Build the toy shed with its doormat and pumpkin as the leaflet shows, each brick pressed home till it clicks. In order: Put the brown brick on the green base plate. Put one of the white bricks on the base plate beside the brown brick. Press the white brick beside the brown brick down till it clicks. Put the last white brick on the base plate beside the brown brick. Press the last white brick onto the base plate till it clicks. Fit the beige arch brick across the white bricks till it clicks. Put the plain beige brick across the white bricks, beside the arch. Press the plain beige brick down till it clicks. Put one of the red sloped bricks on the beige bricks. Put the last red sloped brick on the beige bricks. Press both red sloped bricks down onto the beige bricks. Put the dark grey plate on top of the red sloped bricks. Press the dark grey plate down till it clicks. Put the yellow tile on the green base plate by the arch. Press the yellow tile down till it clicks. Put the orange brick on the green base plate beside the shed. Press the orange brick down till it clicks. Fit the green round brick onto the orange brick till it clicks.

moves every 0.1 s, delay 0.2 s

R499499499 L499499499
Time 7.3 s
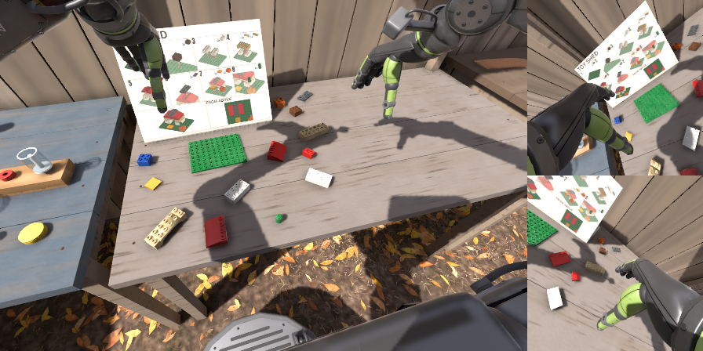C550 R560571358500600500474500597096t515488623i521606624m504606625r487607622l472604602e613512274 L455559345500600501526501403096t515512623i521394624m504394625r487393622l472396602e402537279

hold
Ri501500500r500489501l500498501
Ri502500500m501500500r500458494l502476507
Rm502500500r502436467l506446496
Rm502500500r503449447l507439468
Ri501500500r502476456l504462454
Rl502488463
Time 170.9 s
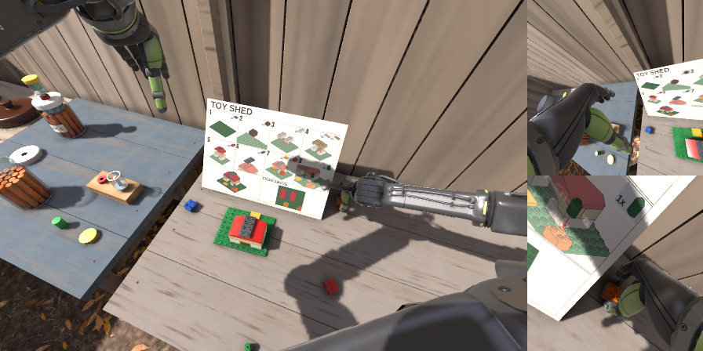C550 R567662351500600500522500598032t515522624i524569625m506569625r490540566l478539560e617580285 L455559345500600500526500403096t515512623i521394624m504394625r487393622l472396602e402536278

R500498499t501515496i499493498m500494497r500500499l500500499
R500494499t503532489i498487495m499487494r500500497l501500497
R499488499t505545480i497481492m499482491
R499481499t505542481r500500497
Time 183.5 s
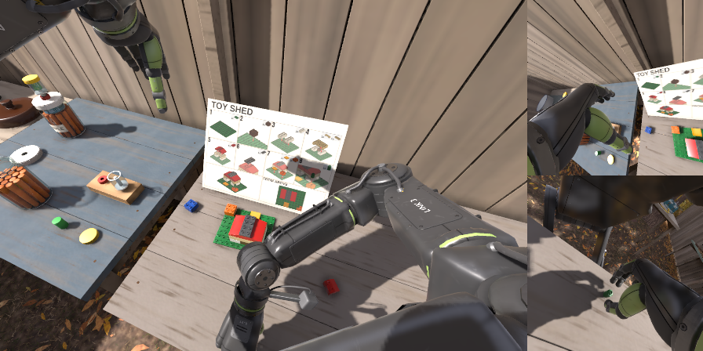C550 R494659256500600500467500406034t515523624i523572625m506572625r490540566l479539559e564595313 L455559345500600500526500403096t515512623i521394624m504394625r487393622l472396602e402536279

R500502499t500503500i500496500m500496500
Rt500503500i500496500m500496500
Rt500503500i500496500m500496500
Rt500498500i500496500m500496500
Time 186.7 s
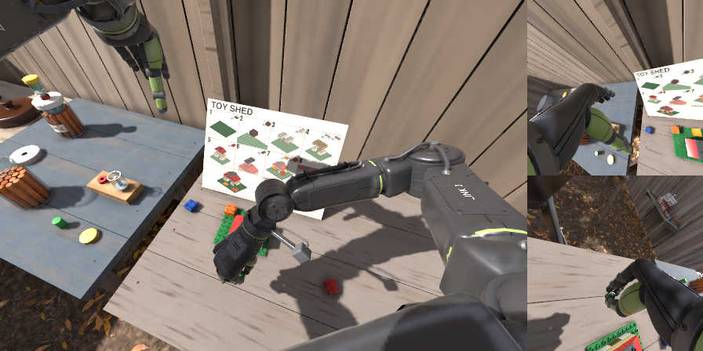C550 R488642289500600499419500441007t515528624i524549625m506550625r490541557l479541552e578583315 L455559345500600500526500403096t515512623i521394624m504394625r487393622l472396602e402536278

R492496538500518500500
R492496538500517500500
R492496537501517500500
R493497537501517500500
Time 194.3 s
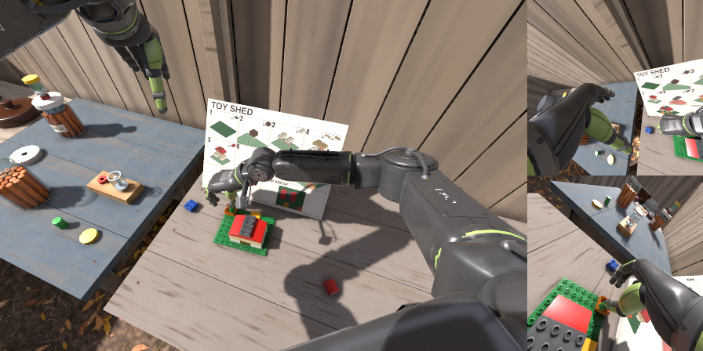C550 R472650342493600502403492525031t515524625i524569625m506570625r490540566l479539560e570588315 L456559345500600500526500403096t515512623i521394624m504394625r487393622l472396602e402536278

hold
R500498499
hold
hold
R500489499499500496500t500493500i500507500m500507500
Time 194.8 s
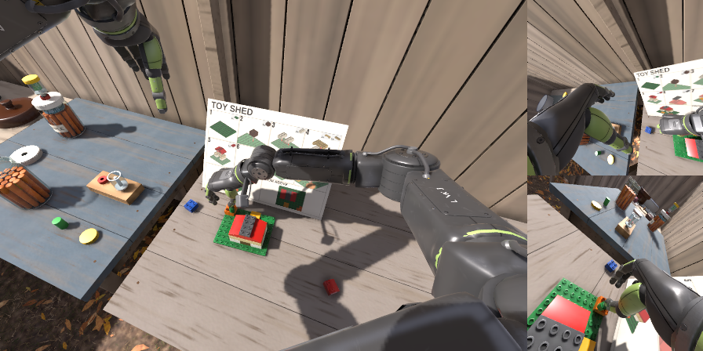C550 R472649342492600502403492525030t515525624i524569625m506570625r490540566l479539560e570587315 L456559345500600500526500403096t515512623i521394624m504394625r487393622l472396602e402536278

R501479499498500492500t500481500i500519500m500518500
R508474498t500481500i500519500m500519500
R518474496
R530473496500500499500i500504500m500505500e528482499
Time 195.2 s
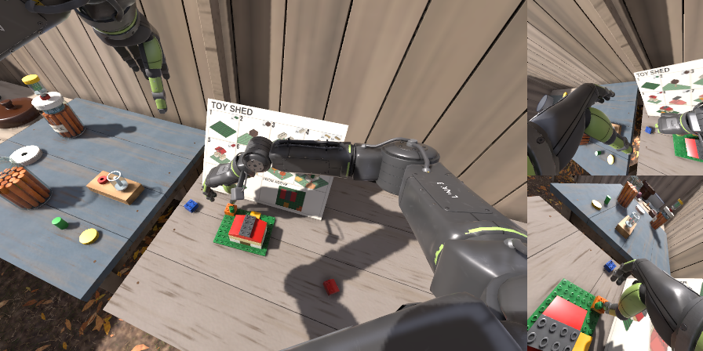C550 R472643342499600500403499525053t515514624i524581625m506581625r490540566l479539560e568584317 L455559345500600500526500403096t515512623i521394624m504394625r487393622l472396602e402536278

R538471495
R541472494
R540474495
R531479496
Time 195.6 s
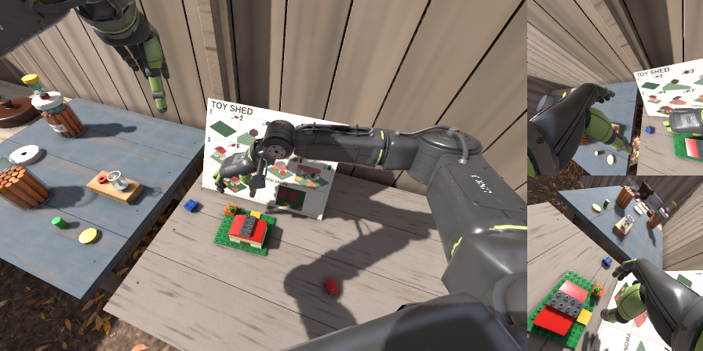C550 R486631341500600500403500525070t515505624i524589625m506590625r490540566l479539560e580576316 L456559345500600500526500403096t515512623i521394624m504394625r487393622l472396602e402536278

R521485497
R510493498
hold
R499499499
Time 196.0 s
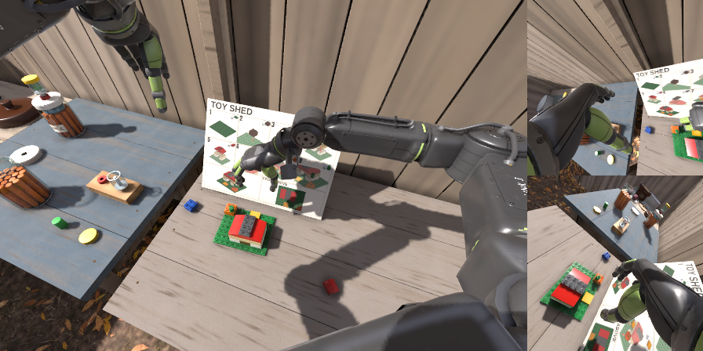C550 R498623339500600500403500525070t515504624i524589625m506590625r490540566l479539560e594571311 L455559345500600500526500403096t515512623i521394624m504394625r487393622l472396602e402536278

hold
hold
hold
hold
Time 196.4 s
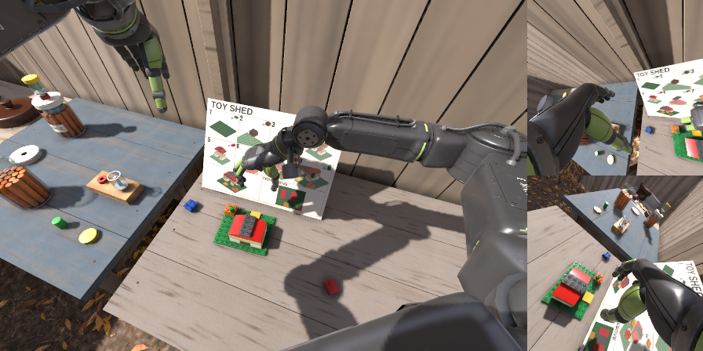C550 R498623339500600500403500525070t515504624i524589625m506590625r490540566l479539560e594571311 L455559345500600500526500403096t515512623i521394624m504394625r487393622l472396602e402536278

hold
hold
hold
hold
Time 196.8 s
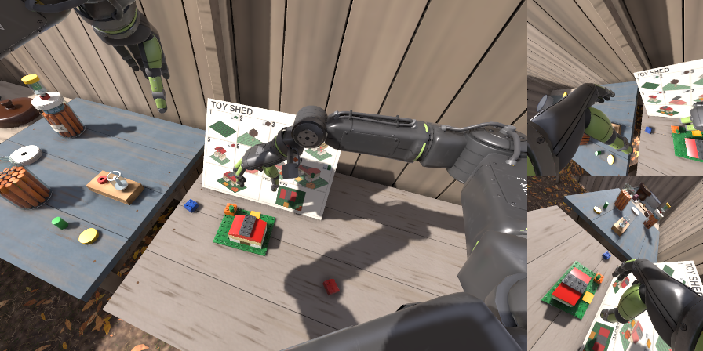C550 R498623339500600500403500525070t515504624i524589625m506590625r490540566l479539560e594571311 L455559345500600500526500403096t515512623i521394624m504394625r487393622l472396602e402536278

hold
hold
hold
hold
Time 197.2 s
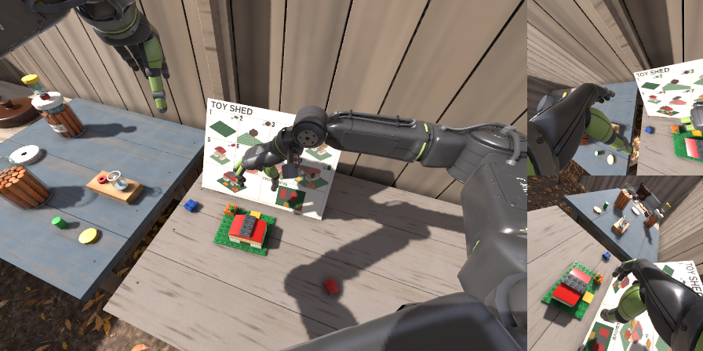C550 R498623339500600500403500525070t515504624i524589625m506590625r490540566l479539560e594571311 L455559345500600500526500403096t515512623i521394624m504394625r487393622l472396602e402536278

done
